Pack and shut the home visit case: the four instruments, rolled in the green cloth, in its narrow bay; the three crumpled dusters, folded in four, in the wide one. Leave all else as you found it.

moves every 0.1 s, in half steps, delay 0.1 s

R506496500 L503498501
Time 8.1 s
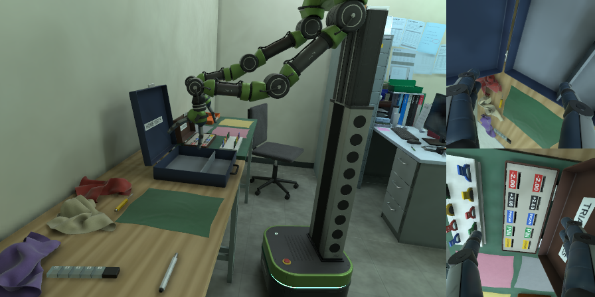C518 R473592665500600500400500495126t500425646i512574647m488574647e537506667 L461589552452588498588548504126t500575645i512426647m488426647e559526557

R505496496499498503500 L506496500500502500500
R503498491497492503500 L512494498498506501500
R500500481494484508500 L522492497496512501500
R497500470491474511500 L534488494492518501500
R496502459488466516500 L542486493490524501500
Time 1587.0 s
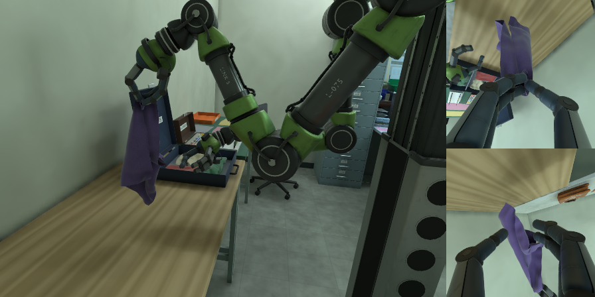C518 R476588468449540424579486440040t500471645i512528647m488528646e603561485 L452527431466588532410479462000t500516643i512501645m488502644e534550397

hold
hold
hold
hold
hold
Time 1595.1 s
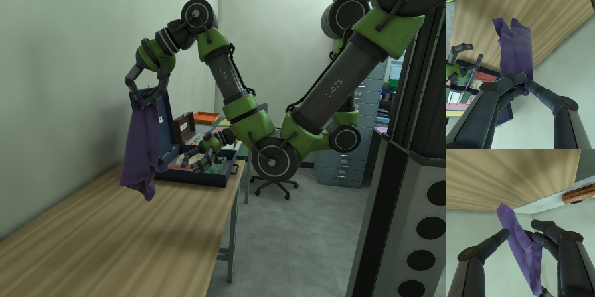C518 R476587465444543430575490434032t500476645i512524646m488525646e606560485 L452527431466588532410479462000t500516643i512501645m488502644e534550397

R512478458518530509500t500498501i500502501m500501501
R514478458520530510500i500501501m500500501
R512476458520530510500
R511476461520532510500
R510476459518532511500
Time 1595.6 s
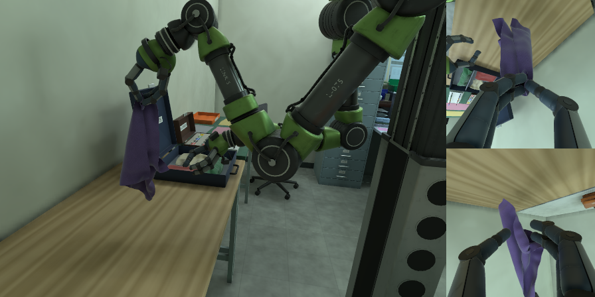C518 R478583457429548449560503420032t500475645i512524647m488524647e613559490 L452527431466588532410479462000t500516643i512501645m488502644e534550397

R510476459519532513500
R510476459521530512500
R509478462523528512500
R507480464522524510500
R507482468524516509500
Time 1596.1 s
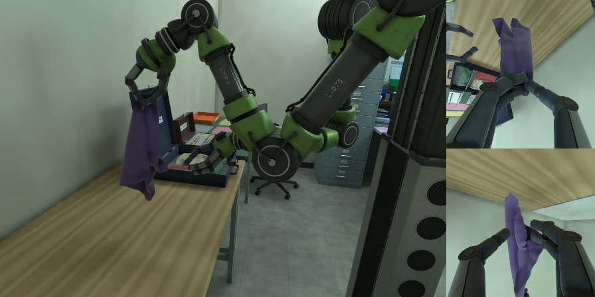C518 R480579450417548472541519411032t500475645i512524647m488524647e608560495 L452527431466588532410479462000t500516643i512501645m488502644e534550397

R504486473528506510500
R502488479532498509500
R500490481534494508500
R499490484536492507500
R501492483536490507500
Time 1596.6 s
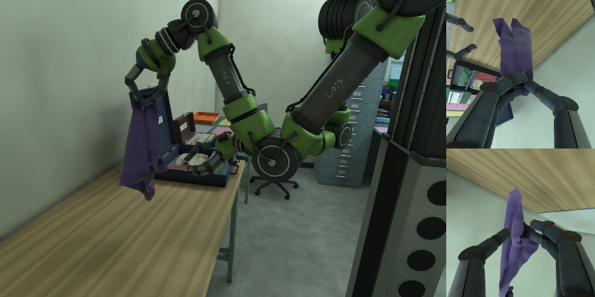C518 R480576445413547485537542417032t500475645i512524647m488524647e601561494 L452527430466588532410479462000t500516643i512501645m488502644e534550397

R499492484536490507500
R500494485536490507500
R499492484536490507500
R501492485536490507500
R501492483534490508500
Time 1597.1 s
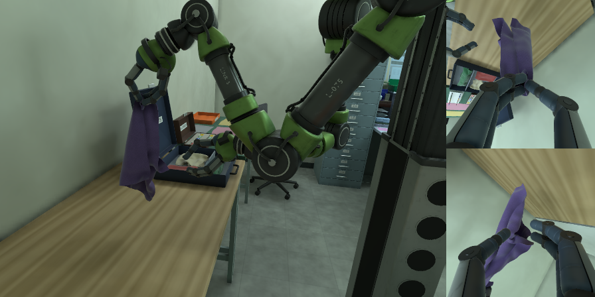C518 R479575443412546490539561431032t500475645i512524647m488524647e600561493 L452527430466588532410479462000t500516643i512501645m488502644e534550397

R499492484534488508500
R499492484534488508500
R500492485536488507500
R500492485537490509500
R499492484537490509500
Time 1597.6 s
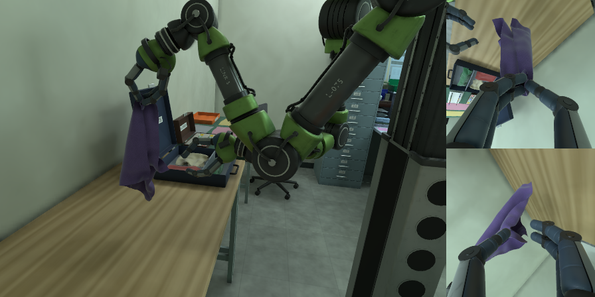C518 R479574439410543495540578452032t500475645i512524647m488524647e599561493 L452527430466588532410479462000t500516643i512501645m488502644e534550397

R499492484537490509500
R501492483536490507500
R501492485536490507500
R501492485534490508500
R500494485534488508500
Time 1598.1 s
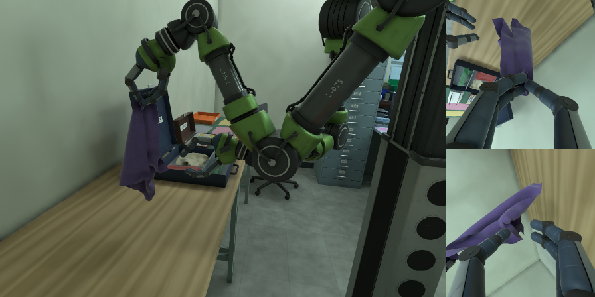C518 R478572436408538499538590478032t500475645i512524647m488524647e599561492 L452527430466588532410479462000t500516643i512501645m488502644e534550397

R500494485536488507500
R500494485536490507500
R500492485536490507500
R500492485536490507500
R500492485536490507500
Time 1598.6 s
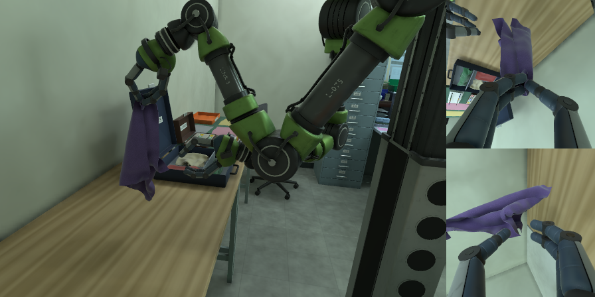C518 R478571433406534501534594501032t500475645i512524647m488524647e599561492 L452527430466588532410479462000t500516643i512501645m488502644e534550397

R500492485534490508500
R500494485532490509500
R500494487530490507500
R501496491523492505500
R502496493516494503500
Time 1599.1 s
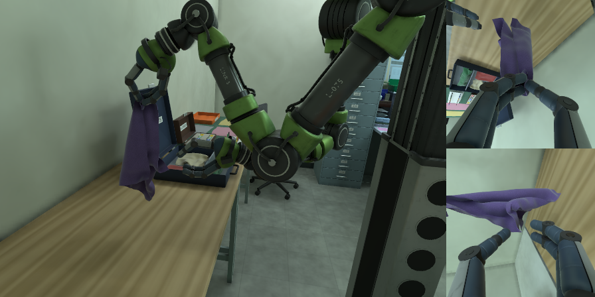C518 R477570431404529502528593525032t500475645i512524647m488524647e599561492 L452527430466588532410479462000t500516643i512501645m488502644e534550397

hold
hold
R502498499
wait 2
R496500499t500501499i500498499m500498499
R487502500t500507498i500494498m500493498
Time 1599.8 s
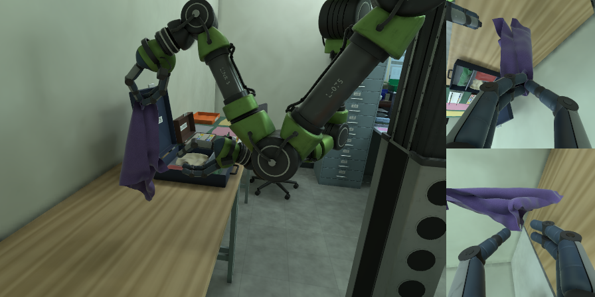C518 R477569430404528502527591530032t500475645i512524647m488524647e599561492 L452527430466588532410479462000t500516643i512501645m488502644e534550397

R477506499t500502499i500497499m500497499
R468508498t500508498i500494498m500494498
R463508497t500499502i500501501m500502501
R463508497t500502500i500498500m500498500
R468508500t500496502i500503502m500503502
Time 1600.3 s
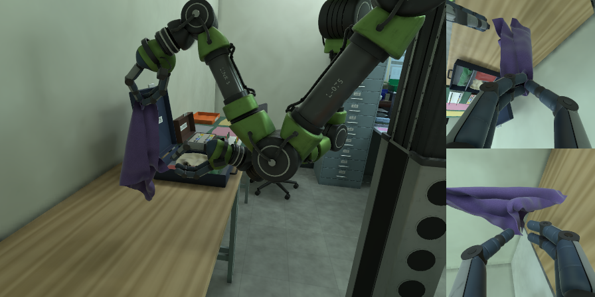C518 R471571430404528502527591530022t500480644i512519646m488519646e596561490 L452527430466588532410479462000t500516643i512501645m488502644e534550397

R471506501i500502501m500502501
R475506500
R477504499
R479504500
R479506500
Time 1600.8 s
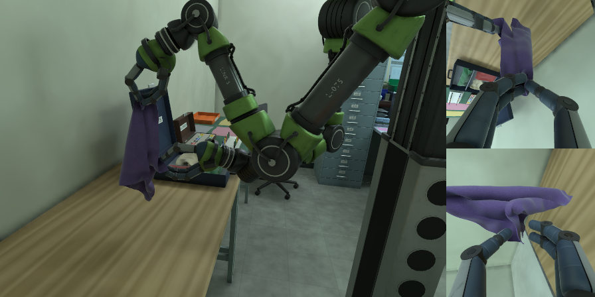C518 R465572430404528502527591530027t500477646i512521647m488521647e592561486 L452527430466588532410479462000t500516643i512501645m488502644e534550397

R483504499
R487504500
R494500500
R498500501
hold
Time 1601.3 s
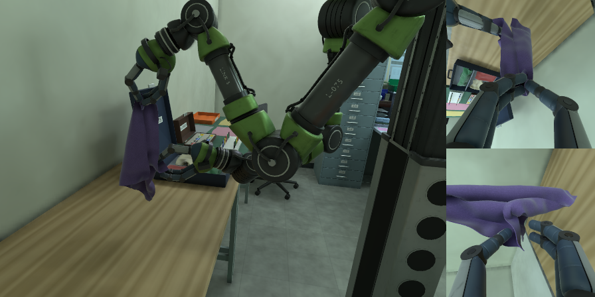C518 R462573430404528502527591530027t500477646i512521647m488521647e590561484 L452527430466588532410479462000t500516643i512501645m488502644e534550397

hold
R497498499t500504500i500495500m500495500
R493498498t500505500
R493498498t500505500i500495500m500494500
Rt500505500i500494500m500494500
R499498498t500505500i500495500m500494500
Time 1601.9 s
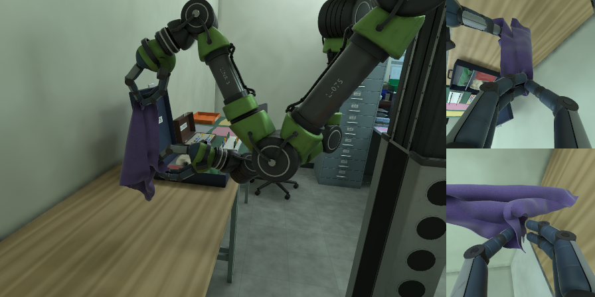C518 R461573430404528502527591530017t500482646i512517647m488516647e589561484 L452527430466588532410479462000t500516643i512501645m488502644e534550397

Rt500505500i500494500m500494500
Rt500505500i500494500m500494500
Rt500505500i500494500m500494500
Rt500505500i500494500m500494500
Rt500505500i500494500m500494500
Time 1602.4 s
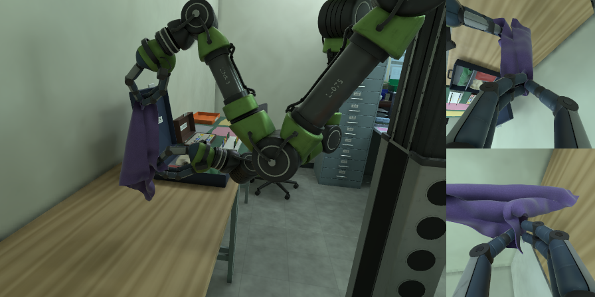C518 R461573429404528502527591530002t500489646i512509647m488508647e589561484 L452527430466588532410479462000t500516643i512501645m488502644e534550397

Rt500505500i500494500m500494500
Rt500506499i500494499m500494499
Rt500507499i500494499
Rt500509496i500493496m500492496
Rt500520489i500483491m500483491
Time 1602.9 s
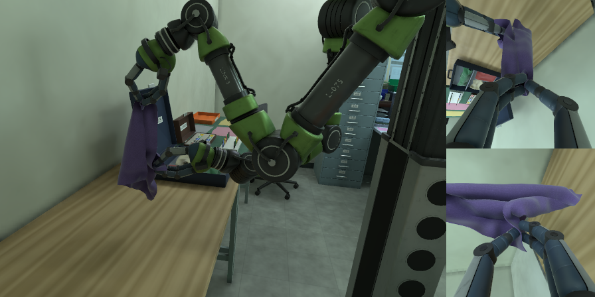C518 R461573429404528502527591530000t500492647i512505648m488505648e588561484 L452527430466588532410479462000t500516643i512501645m488502644e534550397

Rt500530480i500475485m500474485
Rt500532479i500473485m500472484
Rt500531479
Rm500474485
hold
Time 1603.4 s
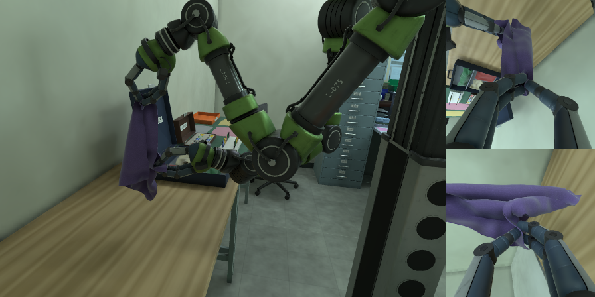C518 R461573429404528502527591530000t500494645i512503647m488502647e588561484 L452527430466588532410479462000t500516643i512501645m488502644e534550397

hold
hold
hold
hold
hold
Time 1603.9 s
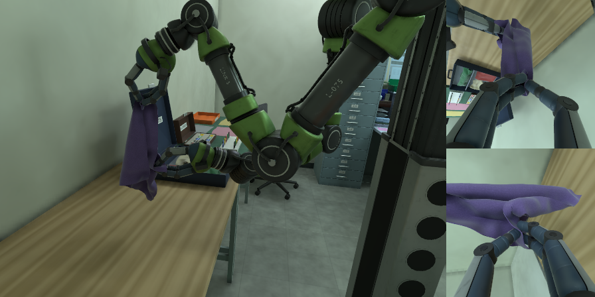C518 R461573429404528502527591530000t500494645i512503647m488502647e588561484 L452527430466588532410479462000t500516643i512501645m488502644e534550397

hold
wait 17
R504498505499502498500 L504500499500502500500
R507498508497502497500 L506500498497502499500
R510496518494506494500 L509502495497504497500
R515496527491508490500 L512502492495504497500
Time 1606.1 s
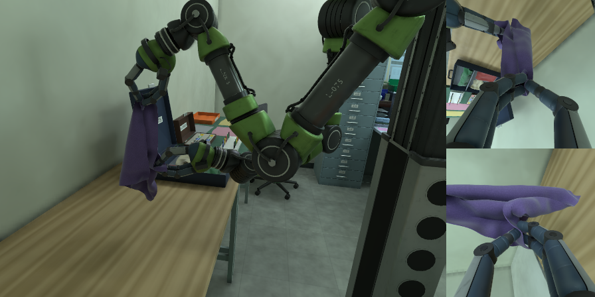C518 R461573430404528502528591530000t500494645i512503647m488502647e589561484 L452528430466589532410479462000t500516643i512501645m488502644e534550397

R518494538488510487500 L516504491494506495500
R522494543484510484500 L517504488492506494500
R523490547484512484500 L517506488491508492500
R523490547484512482500 L517506488491508492500
R523492547484512482500 L519506488491508492500
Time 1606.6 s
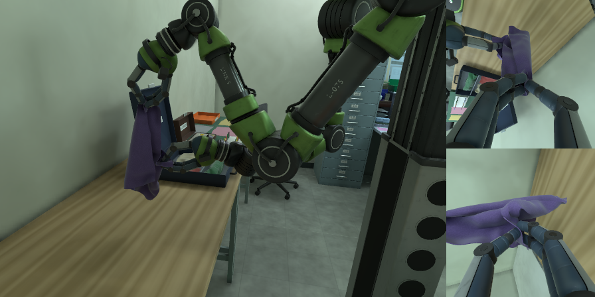C518 R464573437407537505537591520000t500494645i512503647m488501647e593561487 L454529428470591529408481467000t500516643i512501645m488502644e534550396

R521492548484512482500 L519506488492508494500
R521490546486512481500 L519508488492508494500
R520486542488512481500 L517510488492508494500
R518482538489510478500 L518510490492508494500
R518480536490508476500 L518512490492508494500
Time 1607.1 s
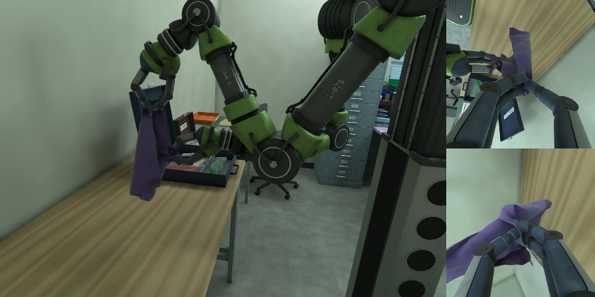C518 R468571447413549508550586507000t500494645i512503647m488501647e598561490 L458530426476594525405483473000t500516643i512501645m488502644e535550396

R517478534492508475500m500476485 L518512492492510494500
R517480532492508475500 L517514493492510494500i500520488
R517480532492508475500 L517512493492510494500
R517480532492506473500 L516514491492508494500
R517478532492506473500 L516512491492508496500
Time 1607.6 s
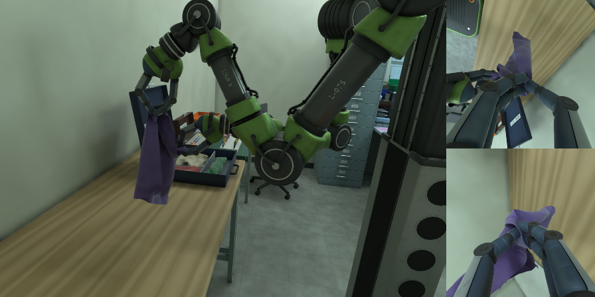C518 R471568454423563509564577498000t500494645i512503647m488501647e599561490 L461533424482596521403486480000t500516643i512501645m488502644e536551395

R517478532492506473500 L517514493492508496500m500518489
R516478531492506473500 L517512493492510496500
R514478531492508475500 L518514492492510494500
R514478531492508475500 L517514493492508494500
R514480531492506475500 L517514493492508494500
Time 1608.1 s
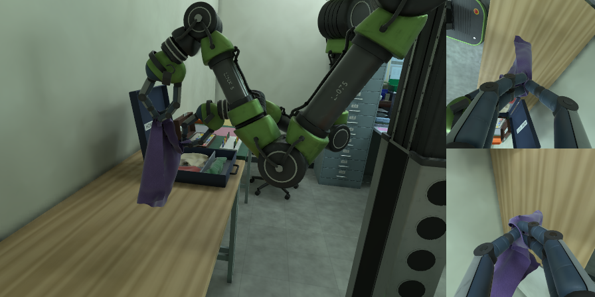C518 R475563461438578508577563490000t500494645i512503647m488501646e596561488 L464537422487598516401489488000t500516643i512501645m488502644e538552394

R513480527492506473500 L515516493491508497500
R512480524490504474500 L515518495491508497500
R511480522488504475500 L513520496493506498500
R510480520486504477500 L513522496493506498500
R508480518485504478500 L512522498493506498500
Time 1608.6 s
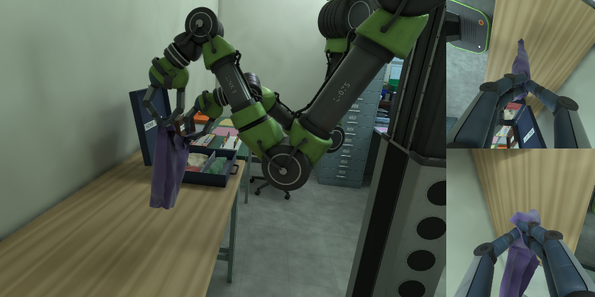C518 R477560466451587504586549484000t500494645i512503647m488500646e591561486 L467540421490599512401491493000t500516643i512501645m488502644e540553393

R507480517485504478500 L512524498493506498500
R507482517485504478500 L512524498493506498500
R507482517486504477500 L512524498493506498500
R505482517486504477500 L514524498493506498500
R507480517486504475500 L514524498493506498500
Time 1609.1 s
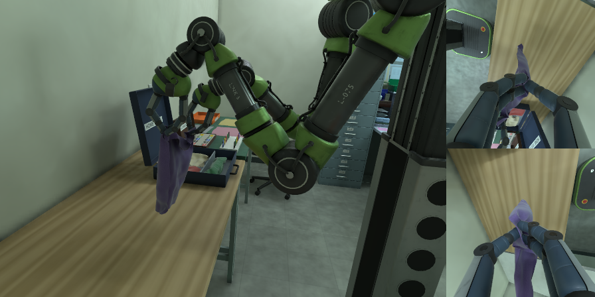C518 R478557469465594496592533477000t500494646i512503647m488500646e582561484 L469545421492599507400492497000t500515643i512501645m488502644e543555392

R508482518484504476500 L512522498493506498500
R507482517485504478500 L512522498493506498500
R505484517487504479500 L512522498493506498500
R507486515488504481500 L510520499
R506488511491504484500 L508514498496504499500
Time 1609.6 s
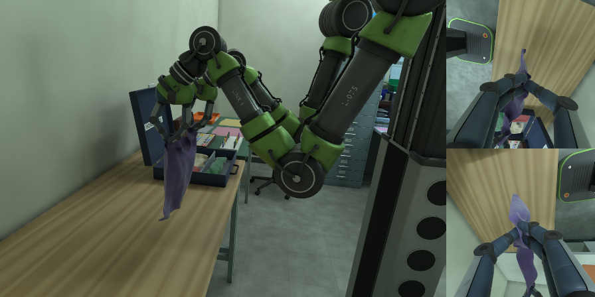C518 R480554473480597487595515472000t500494646i512503647m488500646e572559484 L471550420494600503400493502000t500515643i512501645m488502644e547556391

R504490507493502490500 L506510498
hold
hold
hold
hold
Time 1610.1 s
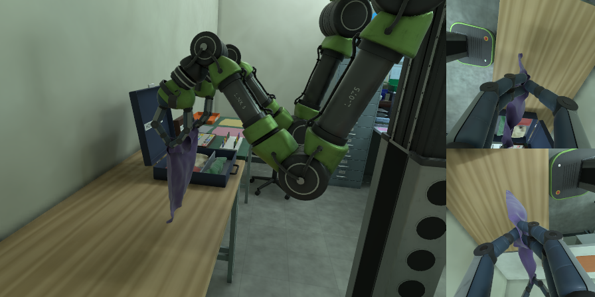C518 R480552474487598482595507471000t500494646i512503647m488500646e567558484 L471552420494600501400494504000t500515643i512501645m488502644e549557391

hold
hold
hold
hold
hold
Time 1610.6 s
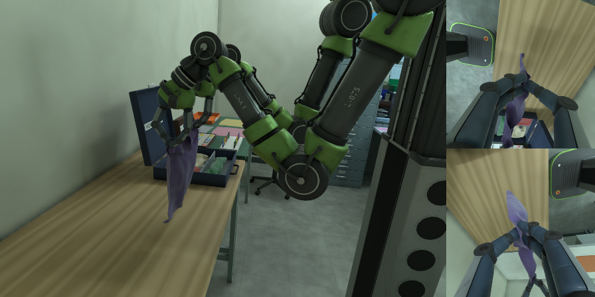C518 R480552474487598482595507471000t500494646i512503647m488500646e567558484 L471552420494600501400494504000t500515643i512501645m488502644e549557391

hold
hold
hold
hold
hold
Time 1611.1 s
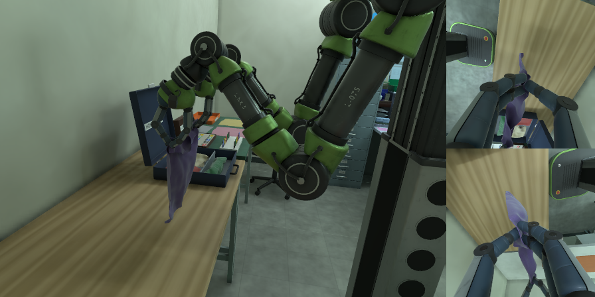C518 R480552474487598482595507471000t500494646i512503647m488500646e567558484 L472552420494600501400494504000t500515643i512501645m488502644e549557391

hold
hold
hold
hold
hold
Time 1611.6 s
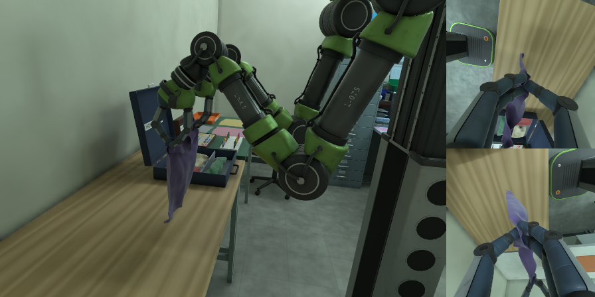C518 R480552474487598482595507471000t500494646i512503647m488500646e567558484 L471552420494600501400494504000t500515643i512501645m488502644e549557391

hold
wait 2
R506500500 L506498498
R510500499 L510500497
R518500498 L519502494
R527498498 L527502492
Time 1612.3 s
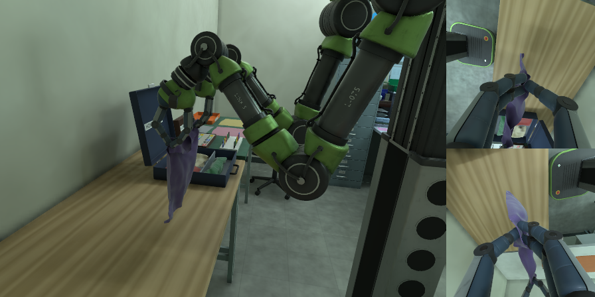C518 R481552474487598482595507471000t500494646i512503647m488500646e568558484 L472552420494600501400494504000t500515643i512501645m488502644e549557391

R535500497 L532504490
R541500497 L538504488498502501500
R544500499500498500500 L541506489
R544500499 L543506489
R544500499501498502500 L542506487501500502500
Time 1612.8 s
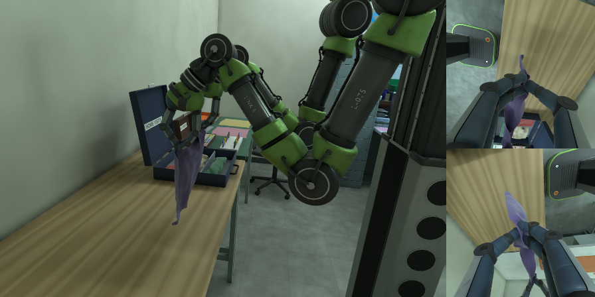C518 R487552474487598482595507471000t500494646i512503647m488500646e573559484 L478553418494600500400494504000t500515643i512501645m488502644e554558388

R544500499 L542506487
R544502499 L542506487
R544502499 L542506487500502500500
R539500498 L538506488
R535500497500498500500 L534506489
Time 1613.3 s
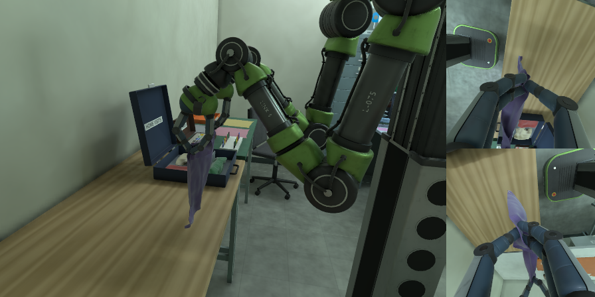C518 R495553474486597482595509472000t500494646i512503647m488500646e581561485 L486555415493600501400493504000t500515643i512501645m488502644e562560385

R527500498 L527504492
R521500500 L519502494
L511500496
hold
hold
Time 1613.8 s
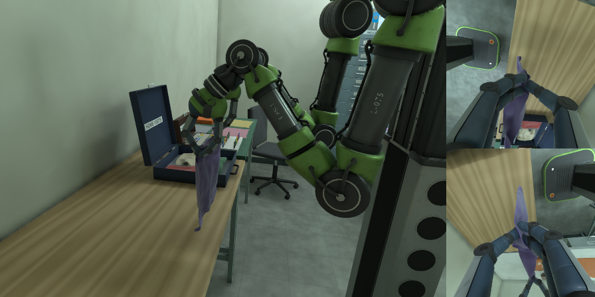C518 R501553473486597482596509472000t500494646i512503647m488500646e586561486 L491556414493600501400493505000t500515643i512501645m488502644e567561382

R502500499 L502500499501500502500
hold
hold
hold
hold
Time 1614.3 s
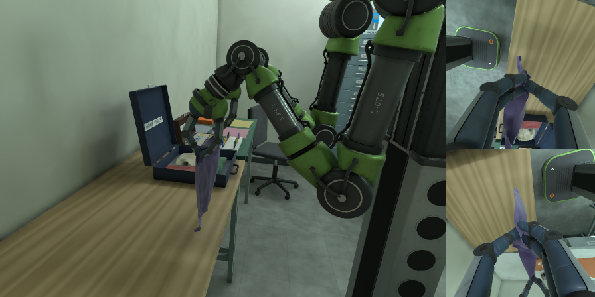C518 R501553473486597482596509472000t500494646i512503647m488500646e586561486 L491556414492600501400492505000t500515643i512501645m488502644e567561382

hold
hold
hold
hold
hold
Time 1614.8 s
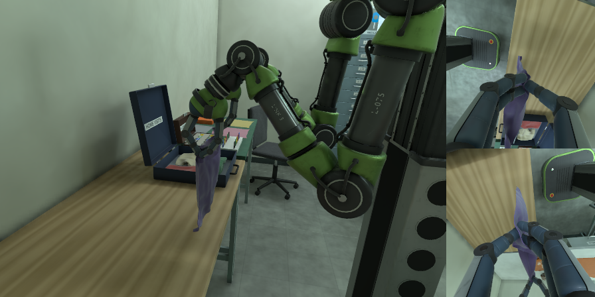C518 R501553473486597482596509472000t500494646i512503647m488500646e586561486 L491556414492600501400492505000t500515643i512501645m488502644e567561382

hold
hold
hold
hold
hold
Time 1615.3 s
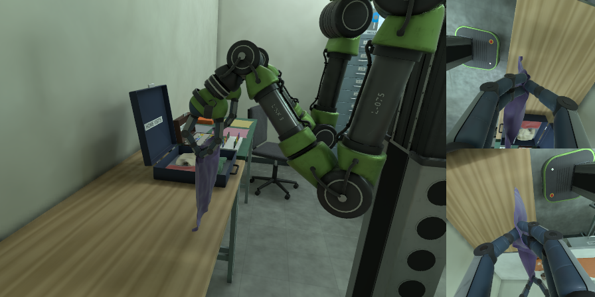C518 R501553473486597482596509472000t500494646i512503647m488500646e586561486 L491556414492600501400492505000t500515643i512501645m488502644e567561382

hold
hold
hold
hold
hold
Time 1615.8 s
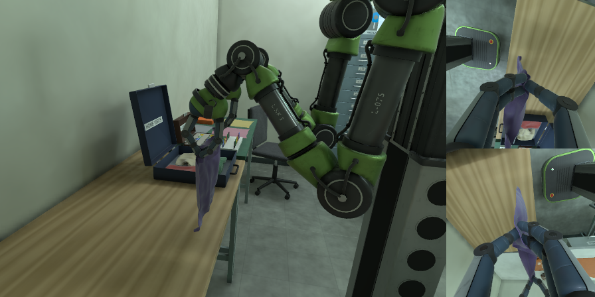C518 R501553473486597482596509472000t500494646i512503647m488500646e586561486 L491556414492600501400492505000t500515643i512501645m488502644e567561382

hold
hold
hold
hold
hold
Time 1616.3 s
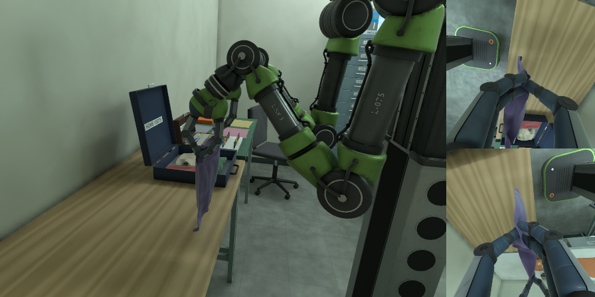C518 R501553473486597482596509472000t500494646i512503647m488500646e586561486 L491556414492600501400492505000t500515643i512501645m488502644e567561382

hold
hold
hold
hold
hold
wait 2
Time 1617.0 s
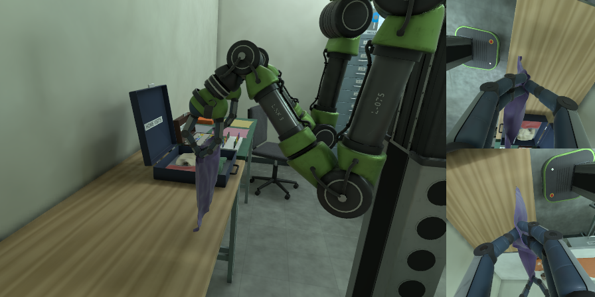C518 R501553473486597482596509472000t500494646i512503647m488500646e586561486 L491556414492600501400492505000t500515643i512501645m488502644e567561382

hold
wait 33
R506502498 L508502498
R511506496499500498500 L513506496499500498500
R523514495499500496500 L523512493499500496500
R534520494498500494500 L532518490498500494500
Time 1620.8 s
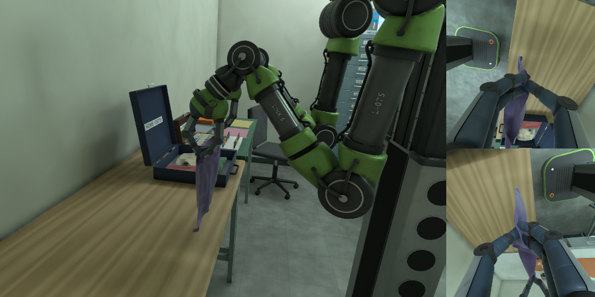C518 R501553473486597482596508472000t500494646i512503647m488500646e586561486 L491556414492600501400492505000t500515643i512501645m488502644e568561381

R543526491498500494500 L542526487500500494500
R549532489498500492500 L550532484499500492500
R555534487498500492500 L553536483499500492500
R555536487497500490500 L553536483499500492500
R553538489497500490500 L551536484499500492500
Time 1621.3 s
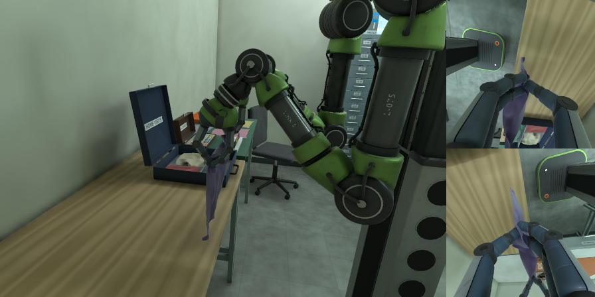C518 R509559471491598481596504472000t500494646i512503647m488500646e596561487 L499561411497600500400497505000t500515643i512501645m488502644e576561377

R550538492 L548536487499500492500
R545538496498500494500 L544538492499500492500
R539538498498500494500 L539540496
R532540502 L534540502501500496500
R529542505 L528540504
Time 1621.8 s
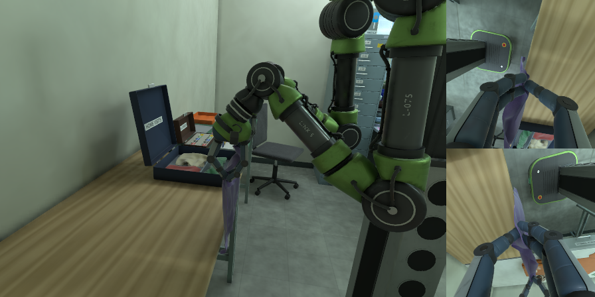C518 R518567470495598480596499472000t500494646i512503647m488500646e608560489 L509569409503600500400503505000t500515643i512501645m488502644e586561371

R526542509 L525540507
R524542509 L523542507
R519542509 L519542509501500502500
R516544510501500502500 L518544509
R514546510501500504500 L514546510500500506500
